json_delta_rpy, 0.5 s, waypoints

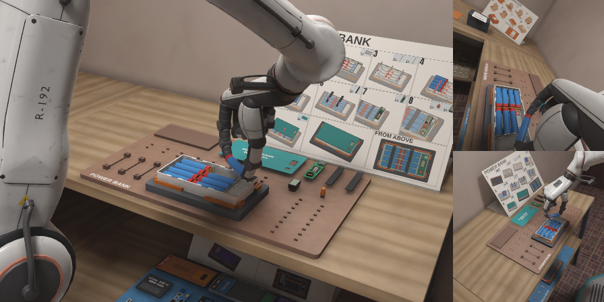R 556 -98 87, 2 8 -100, 68 73 7, 39, tips 21 25 177, 22 106 178, 9 64 89, -15 61 79, -31 59 72. Camera -298 -366 527, 86 29 -43, 34 -94 4

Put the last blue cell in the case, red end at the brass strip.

{"arm": {"position": {"x": 18.6, "y": 26.2, "z": -1.7}, "rotation": {"roll": 1.1, "pitch": -3.1, "yaw": 28.8}, "grip": 0.18, "thumb": {"thumb_x": 0.7, "thumb_y": 9.5, "thumb_z": -1.1}, "index": {"index_x": 0.4, "index_y": -8.2, "index_z": -0.7}, "middle": {"middle_x": 0.0, "middle_y": 0.0, "middle_z": -0.1}, "ring": {"ring_x": -0.3, "ring_y": 0.5, "ring_z": -0.4}, "little": {"little_x": 1.1, "little_y": -0.1, "little_z": 0.6}}}
